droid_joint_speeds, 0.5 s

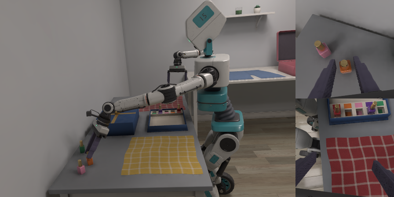R joints 135 79 -125 125 -61 77 -47, 339 -244 176, 0 39 -92, 100 0 0, 128. L joints 82 58 -93 42 -105 53 37, 609 696 61, 38 39 -84, 71 -70 0, 40. Torso joints 315. Base. Camera -50 1553 648, 33 -90 -29, -94 -32 -8

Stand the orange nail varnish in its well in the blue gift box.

[0.00, 0.00, 0.00, 0.00, 0.00, 0.00, 0.00, 0.00, 0.00, 0.00, 0.00, 0.00, 0.00, 0.00, 0.00, 0.93, 0.000, 0.000, 0.000, 0.000]
